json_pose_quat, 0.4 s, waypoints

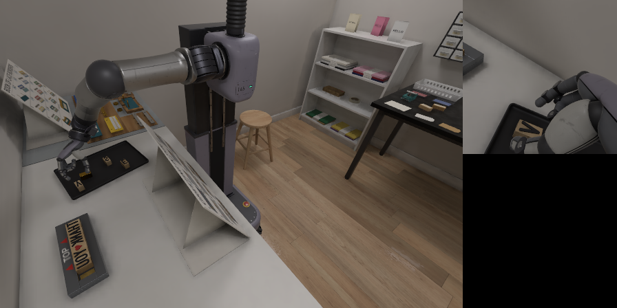R -26 -602 871, 45 1 -89, 1 -100 -1, 29, tips 13 11 104, 12 68 105, 5 37 62, -8 34 55. Base. Camera 705 -529 1416, -60 49 -63, 61 79 4
{"arm": {"position": [-0.026, -0.602, 0.871], "rotation": [0.004, -0.972, -0.005, -0.233], "gripper": 0.029, "thumb": [0.013, 0.011, 0.104], "index": [0.012, 0.068, 0.105], "middle": [0.005, 0.037, 0.062], "ring": [-0.008, 0.034, 0.055]}, "base": [0.000, 0.000, 0.000]}

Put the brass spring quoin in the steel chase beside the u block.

{"arm": {"position": [-0.099, -0.586, 0.860], "rotation": [0.001, -0.971, -0.006, -0.238]}}
